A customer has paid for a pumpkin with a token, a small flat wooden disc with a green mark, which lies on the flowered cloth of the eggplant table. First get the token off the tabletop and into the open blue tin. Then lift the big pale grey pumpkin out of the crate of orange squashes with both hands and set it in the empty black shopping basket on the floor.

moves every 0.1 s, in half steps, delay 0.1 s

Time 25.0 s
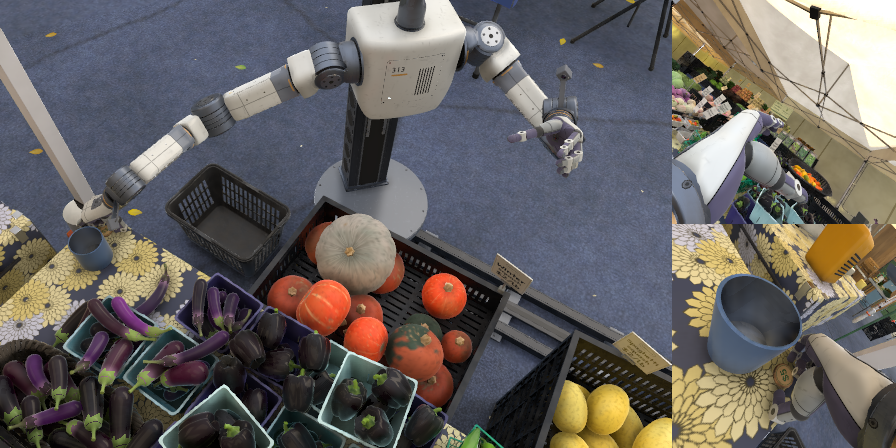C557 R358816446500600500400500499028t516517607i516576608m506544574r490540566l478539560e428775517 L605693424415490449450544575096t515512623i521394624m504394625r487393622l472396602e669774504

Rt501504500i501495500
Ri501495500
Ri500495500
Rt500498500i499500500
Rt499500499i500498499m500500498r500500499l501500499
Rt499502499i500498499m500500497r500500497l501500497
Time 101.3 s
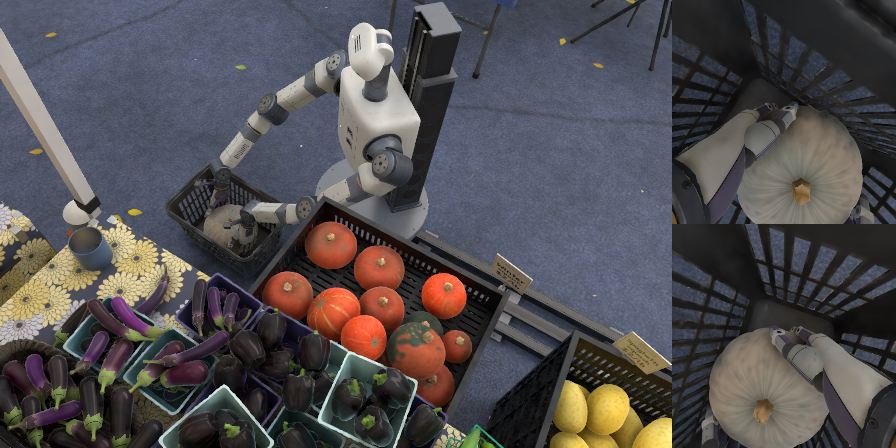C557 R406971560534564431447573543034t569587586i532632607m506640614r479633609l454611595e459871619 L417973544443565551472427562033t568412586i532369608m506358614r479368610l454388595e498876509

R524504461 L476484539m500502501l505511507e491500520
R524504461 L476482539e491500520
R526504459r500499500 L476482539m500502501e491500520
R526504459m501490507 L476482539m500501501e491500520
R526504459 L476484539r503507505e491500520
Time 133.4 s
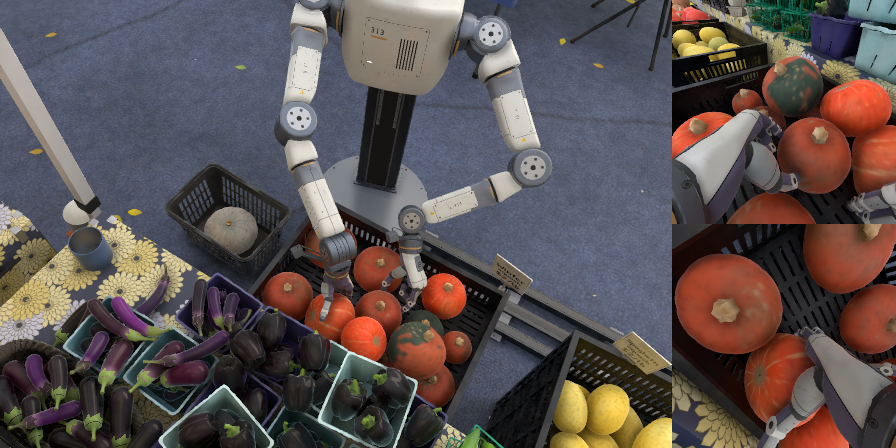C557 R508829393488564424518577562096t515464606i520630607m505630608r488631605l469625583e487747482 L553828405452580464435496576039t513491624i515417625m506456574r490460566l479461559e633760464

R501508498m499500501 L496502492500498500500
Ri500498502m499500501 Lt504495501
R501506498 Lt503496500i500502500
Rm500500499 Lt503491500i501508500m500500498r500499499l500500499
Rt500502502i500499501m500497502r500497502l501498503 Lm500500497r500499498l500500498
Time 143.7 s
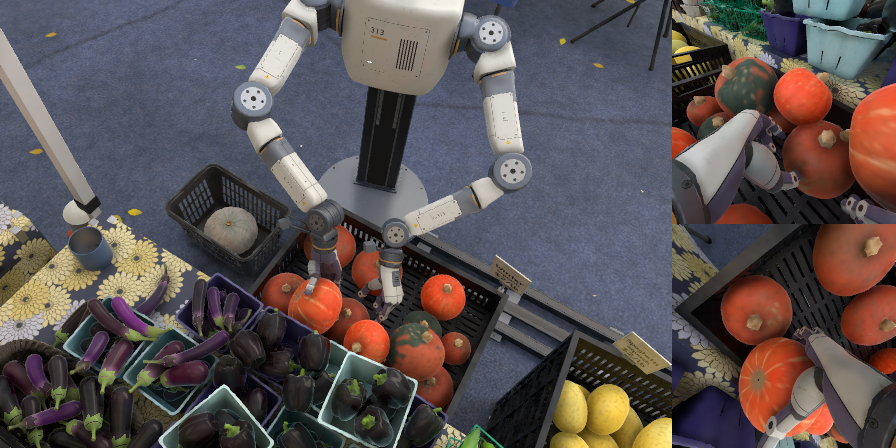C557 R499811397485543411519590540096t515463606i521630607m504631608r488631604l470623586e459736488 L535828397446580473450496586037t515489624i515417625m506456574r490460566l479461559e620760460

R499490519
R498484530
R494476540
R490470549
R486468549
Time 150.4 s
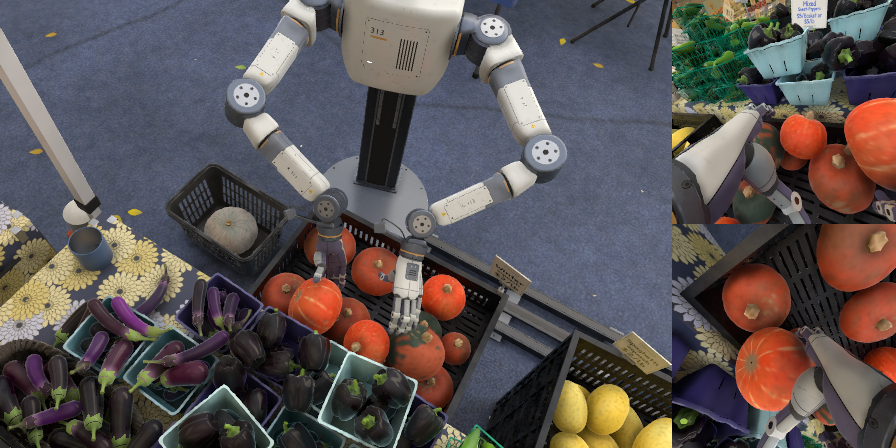C557 R503805399488529405515595527096t515463606i521632605m504631608r488631604l470623586e455735490 L543804390463590479491519598096t515536606i521370608m504370608r487370605l469375584e631738454

Ri500494504 L490502476497510493500t500490509i500505503m500502501r500506505l502505506
L484502467497512491500t500500501i500504503m500504503r500503502l501503504
L481500465495512489500t500501499i500503502m500504503r500503502l500503502
Ri500493505 L482500463495512489500t500501499i500503503m500504504
L483502464494514491500t500497502i501502502m500504503e466488489
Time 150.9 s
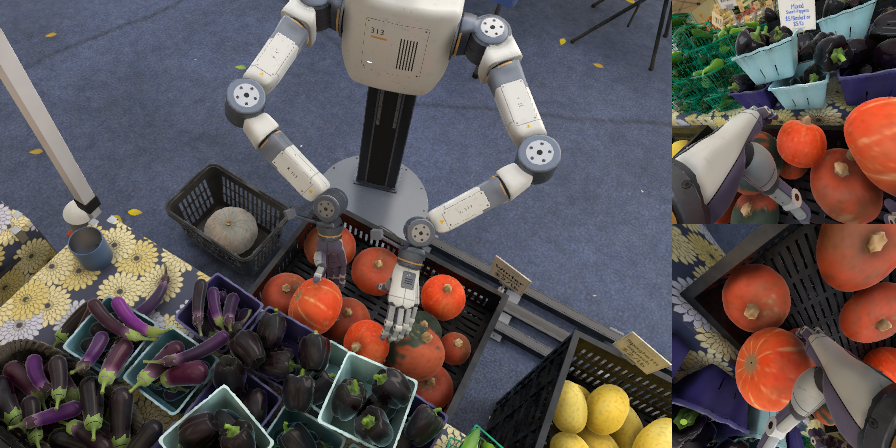C557 R503805399488529405515595527096t515463606i521632605m504631608r488631604l470623585e455735490 L539804383467592480501522598096t515529613i521381615m504379616r487379613l472384593e625737452

L482508463496514492500t500497502
Ri500493505 L479514466496512492500t500497502
L481524475497508493500t500491504i500507503m500504501
Ri500492505 L485528483t500499501i500501500m499500500
L494520491m500499500
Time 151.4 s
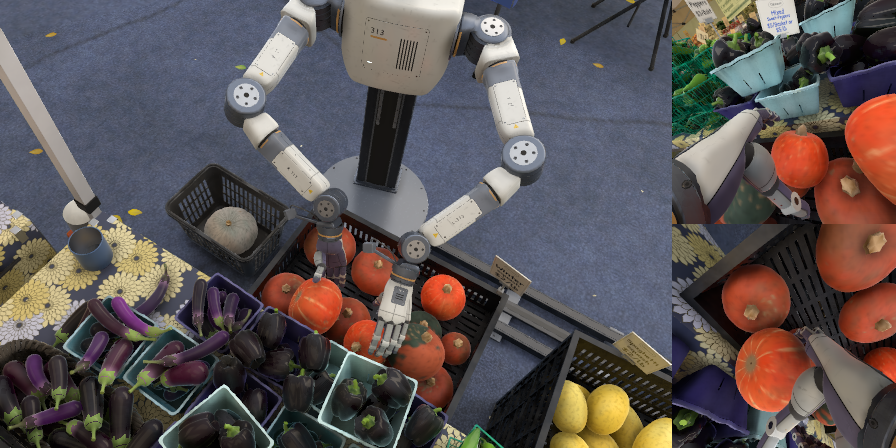C557 R503805399488529405515595527096t515463606i521631606m504631608r488631604l470623585e455735490 L535808375471594480512524596096t515522617i521385618m504383618r487381614l472385593e616737451

Ri501492505 L498508496
hold
hold
hold
L497506501
Ri500492505 L496510499
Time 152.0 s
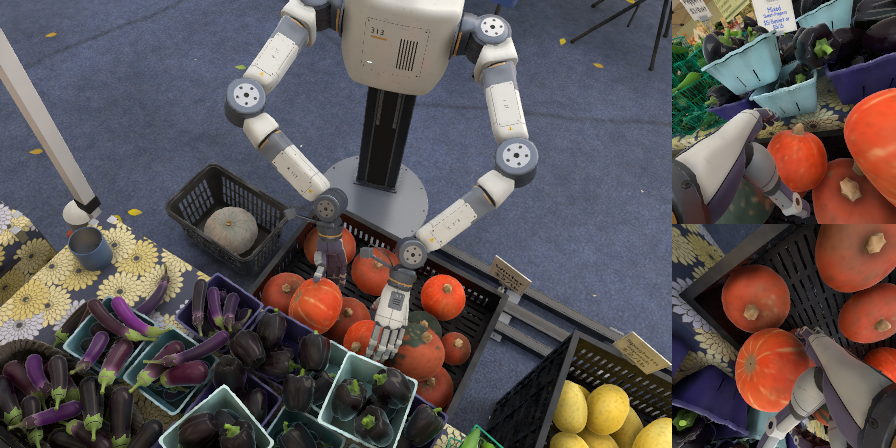C557 R503805399488529405515595527096t515463606i521630606m504631608r488631604l470624585e455735490 L535810374471594480512525596096t515524616i521383617m504381618r487381614l472385593e615739451

L496512499
L497510498498498499500
L498510496
L495512497500500500500
Ri500491506 L497512498
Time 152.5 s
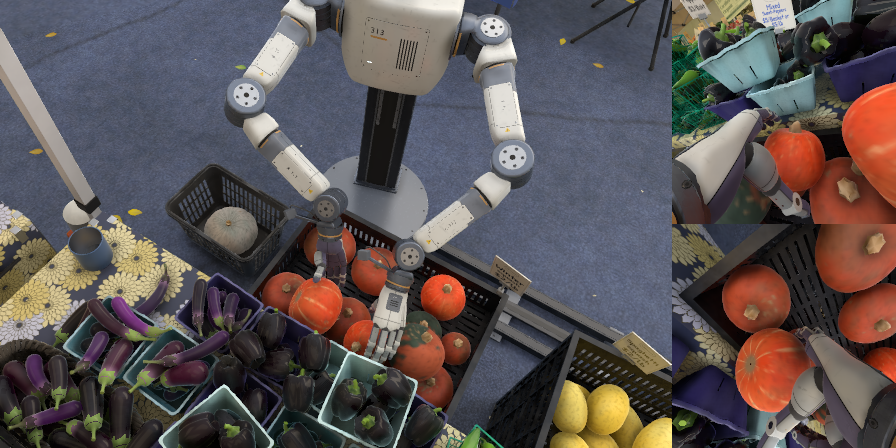C557 R503805399488529405515595527096t515463606i521630606m504631608r488631604l470624585e455735490 L534812374472594479511525596096t515524616i521383617m504381618r487381614l472385593e613741451

L497512498
L498512496
L495512497
L497512498
L497510498
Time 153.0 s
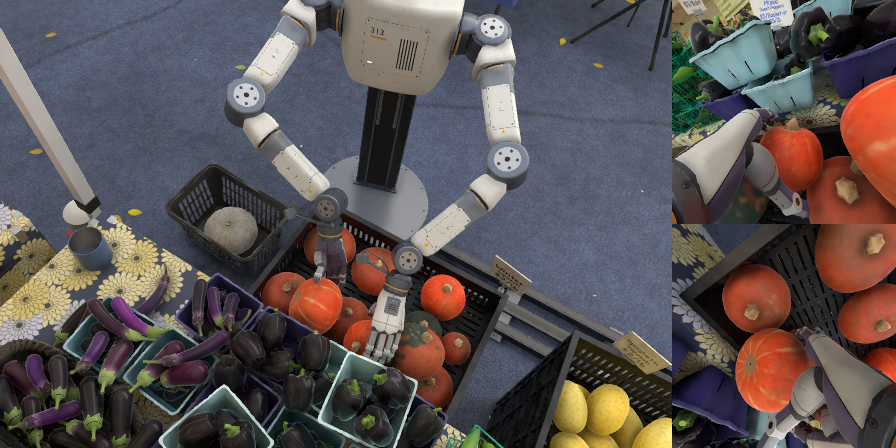C557 R503805399488529405515595528096t515463606i521630607m504631608r488631604l470624585e455735490 L533815373471594479512525596096t515524616i521383617m504381618r487381614l472385593e610743452

hold
hold
hold
L500502500t500496502i500505504m500508505r500506504l500504504
Lt500487507i500510507m500513507r500511507l500508507
Li500511507m500513506r500511507l500509507
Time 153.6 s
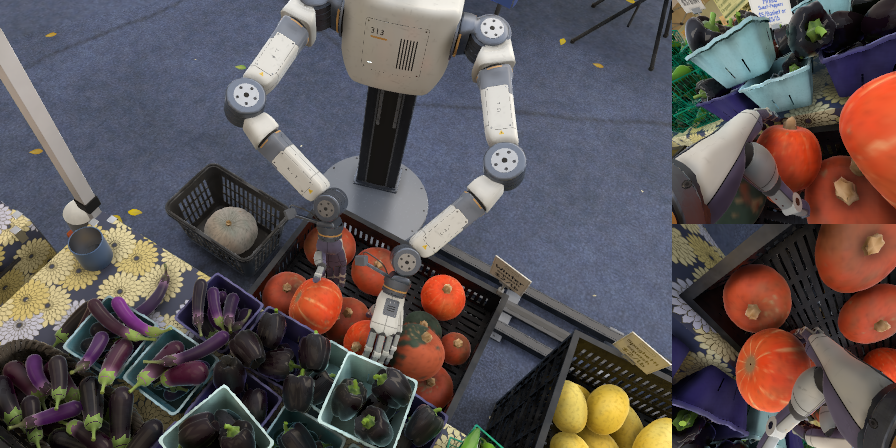C557 R503805399488529405515595528096t515463606i521630607m504631608r488631604l470624585e455735490 L532817373471594479511525596096t515523617i521385619m504385621r487384616l471387595e610744452

Ri500490506 Lm500501500r500510504l501509507
Lt500497501i500503501m500502500
Lt500487503i499508502m500505501r500504500
Lt501468504i499517504m500511502r500505501
Lt502450501i499526505m500515502r500508502
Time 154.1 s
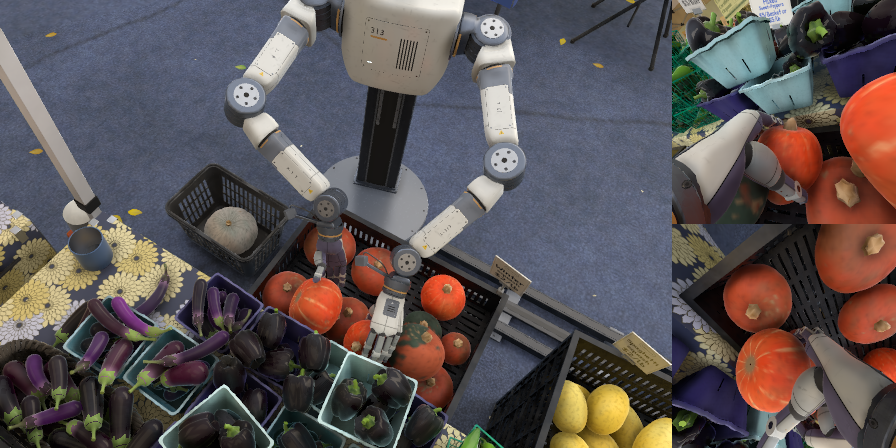C557 R503805399488530405515595528096t515463606i521630607m504631608r488631604l470624585e455735490 L532816373471593479511525596096t515511623i522393624m504390623r487395621l472397603e610743452

Lt502450500r501508502
Lt501451501i499526505m501517502r501506501l500504502
Lt500461503i499521504m501514502r501504501
Ri500490505 Lt500471504i499516504m501511502r500503501
Lt500461503i498520504m501513502r500504501
Lt500458503i498521504
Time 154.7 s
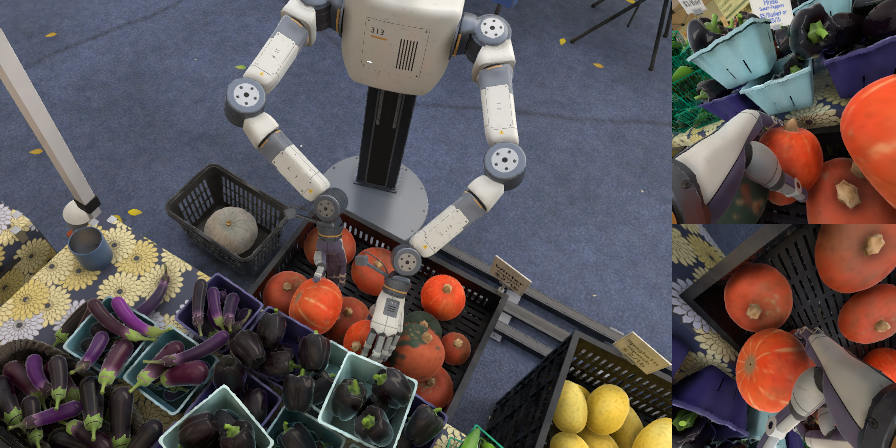C557 R503805399488529405515595528096t515463606i521629607m504631608r488631604l470624585e455735490 L532816373471593479511525596096t515510624i522395625m504392624r487397622l472401605e610743452

Lt500459503
Lt500460503i498520504
Lt500462503i498519504
Ri499492506
hold
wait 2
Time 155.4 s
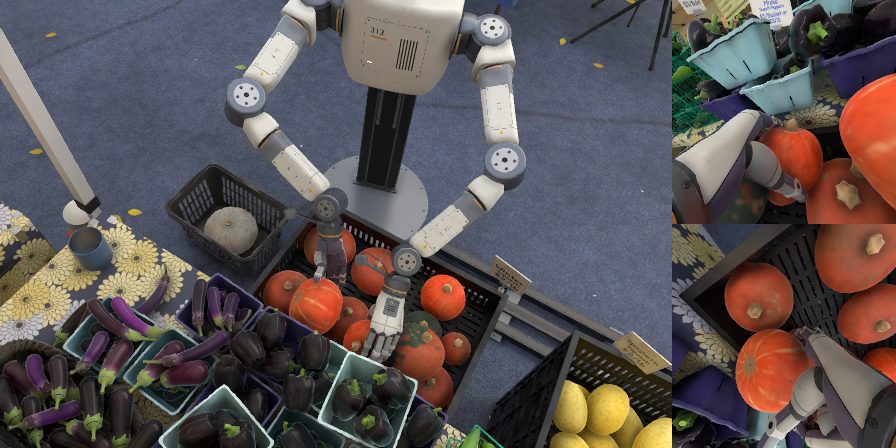C557 R503805399488529405515595528096t515463606i521630607m504631608r488631604l470624585e455735490 L532816373471593479511525596096t515510624i522396625m504392624r487397622l472401605e610743452

L501502503t501456502i498522504m501514501r501504501
L501496503t501448500i498526504m501516501r501506501
Ri500491505 L501490503t502447500i498527505m501517502
L501484503500500500500t502447500e503484495
L501478503
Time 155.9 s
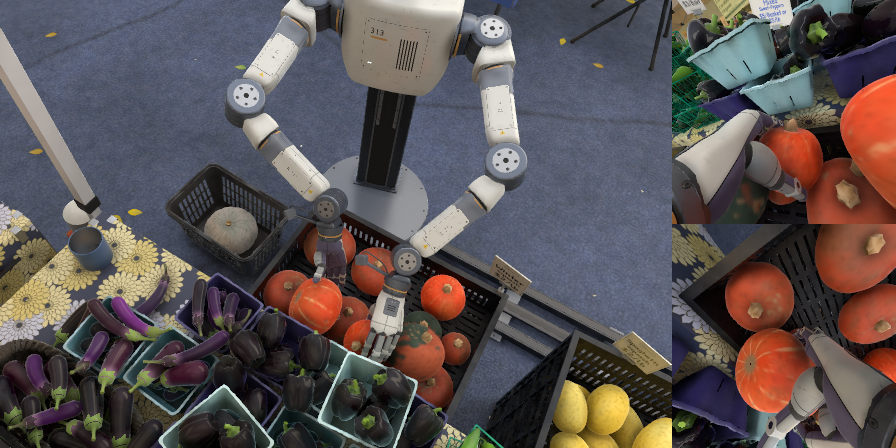C557 R503805399488530405515595528096t515463606i521630607m504631608r488631604l470624585e455735490 L533815373471594479511525596096t515509624i522396625m504392625r487397622l472401605e611742452

L502474501
L500474500
L500480500
L499482502
hold
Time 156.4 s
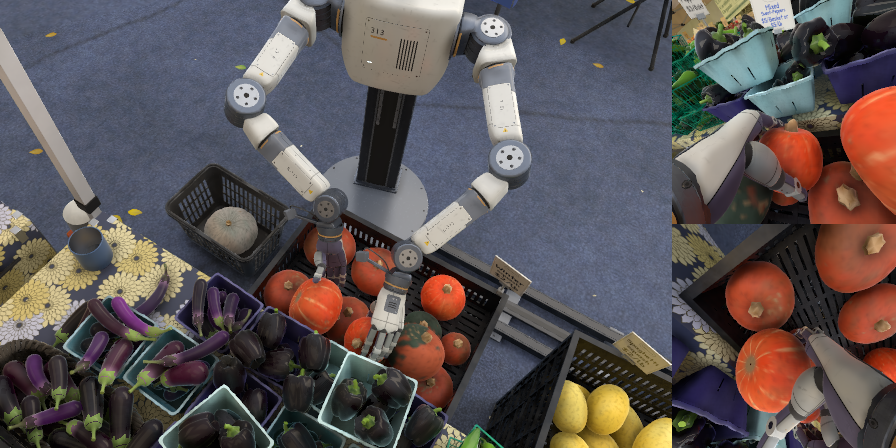C557 R503805399488530405515595528096t515463606i521630607m504631608r488631604l470624585e455735490 L533812373471594479511525596096t515510624i522397625m504393625r487397622l472401605e612740451

hold
hold
L500494500499504497500
L500492500498508492500t501446499r501506501
Ri500491506 L499490502499512487500
L498490503500514486500
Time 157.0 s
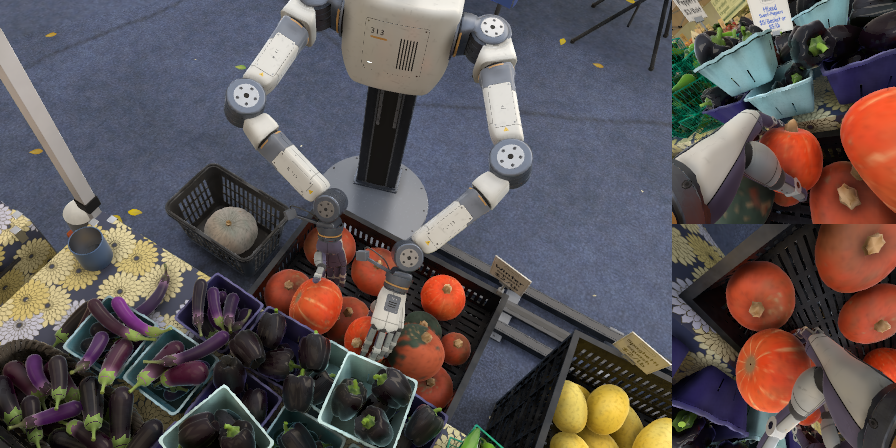C557 R503805399488530405515595528096t515463606i521630607m504631608r488631604l470624585e455735490 L533811373474594480516525596096t515510624i522397625m504393625r487397622l472401605e611737450

L498488503501516484500
L499488502501518481500
Ri500490506 L499490502501520481500
L499490502500520478500
L498490503500522478500e476464493
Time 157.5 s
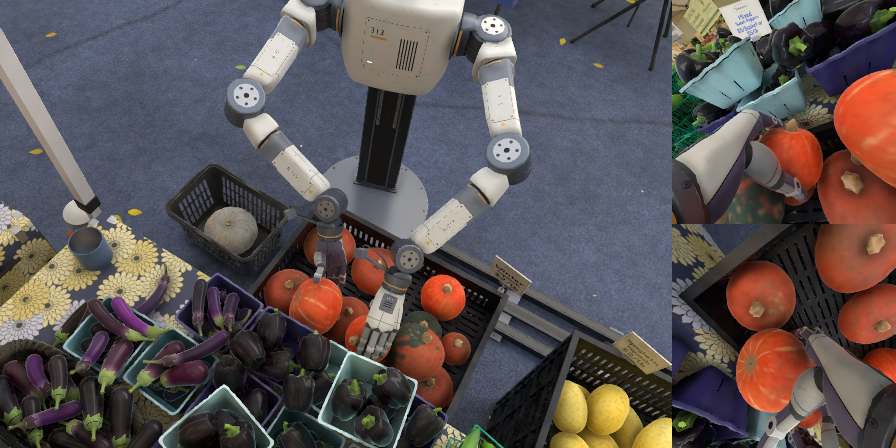C557 R503805399488530405515595528096t515463606i521631607m504631608r488631604l470624585e455735490 L533810374486598484534520592096t515509624i522396625m504392625r487397622l472401605e607731449

Re502494497 L496490502501524477500
Ri500490506 L497492501500524476500
Ri500489506 L496490502500526476500
L498494503501526474500
L496494502501526474500
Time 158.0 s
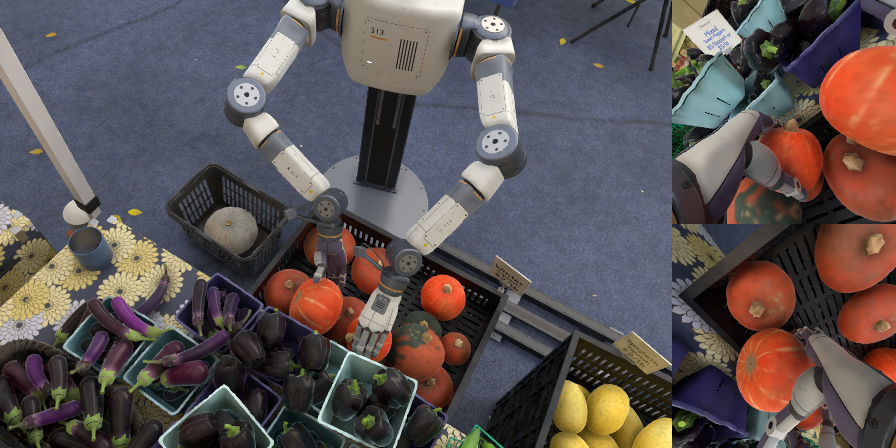C557 R503805399488530405515595528096t515463606i521630607m504631608r488631604l470624585e455735489 L532809374502599486553511584096t515509624i522396625m504392625r487397622l472401605e601725448

L495496504501526474500
L496496502501526474500e483514503
L496496502501526474500
L496500502501526474500
L497498501499526473500
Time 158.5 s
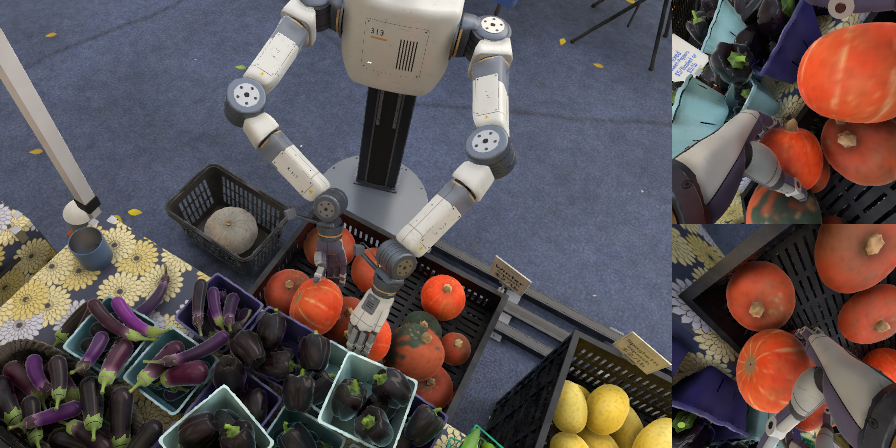C557 R503805399488530405515595528096t515463606i521630607m504631608r488631604l470624585e455735489 L532809374522596485573494568096t515509624i522396625m504392625r487397622l472401605e594728449

L496500502500524476500
Ri501490507 L496500502499524477500
L496500502500522478500
L497500501500520478500
L497500501501518481500
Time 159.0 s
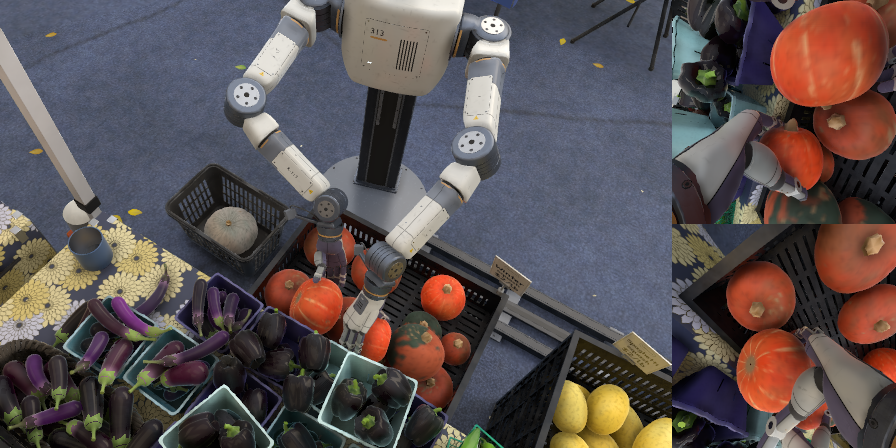C557 R503805399488530405515595528096t515463606i521630607m504631608r488631604l470624585e455735489 L532810374537591480582479553096t516509624i522396625m504392625r487397622l472401605e588730450

L496502502500518483500
L497500501500516483500
L496500502500514486500
Ri500488507 L499498502500510490500i497526504m502516501r501507501
L499498502500506493500
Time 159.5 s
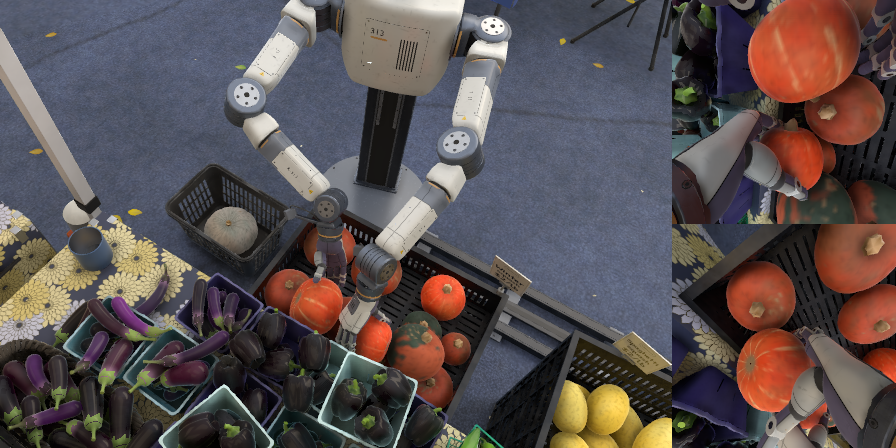C557 R503805399488530405515595528096t515463606i522631607m504631608r488631604l470624585e455735489 L532811374547584474585465539096t516509624i522396625m504392625r487397622l472401605e580733453

hold
Ri499488507
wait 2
Lt499446499r501507501
hold
Ri500488507 L501496498
